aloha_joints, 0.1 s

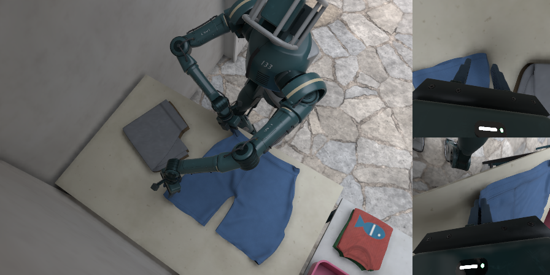R joints 75 9 -113 107 -105 42 -110, 253 108 37, -21 44 -87, -45 75 49, 3. L joints 85 21 -116 51 -91 53 37, 658 223 59, 30 8 -95, 1 -100 -8, 46. Torso joints 435. Base. Camera 604 630 1498, -13 -36 -92, -90 43 -4
[1.485, 0.360, -2.027, 0.896, -1.591, 0.929, 0.639, 0.42, 1.314, 0.164, -1.973, 1.865, -1.828, 0.741, -1.923, 0.03, 0.435, 0.000, 0.000, 0.000]

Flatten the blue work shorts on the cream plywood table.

[1.478, 0.361, -2.007, 0.880, -1.564, 0.939, 0.497, 0.45, 1.314, 0.164, -1.973, 1.865, -1.828, 0.742, -1.923, 0.00, 0.435, 0.000, 0.000, 0.000]
